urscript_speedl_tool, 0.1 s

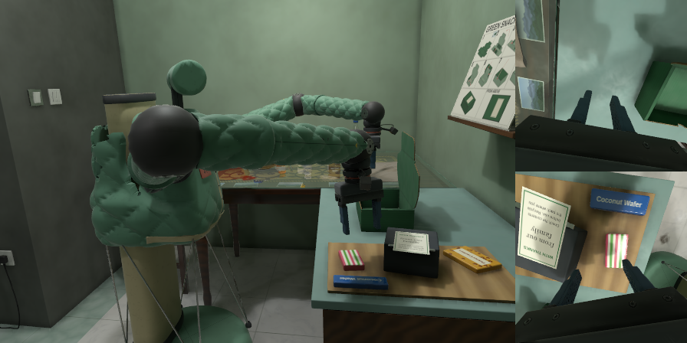R 247 361 862, 7 100 -7, -98 6 -18, 74. L 444 326 1410, 0 100 -1, -20 -1 -98, 34. Base. Camera 463, -1 23 97, 100 6 0

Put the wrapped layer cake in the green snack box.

speedl(in_tool([0.020, 0.085, 0.120, -0.17, -0.19, 0.66]), a=5) # right
rq_move(83) # right
speedl(in_tool([0.000, 0.000, 0.000, 0.00, 0.00, 0.00]), a=5) # left
rq_move(176) # left
set_base([0.000, 0.000, 0.00])
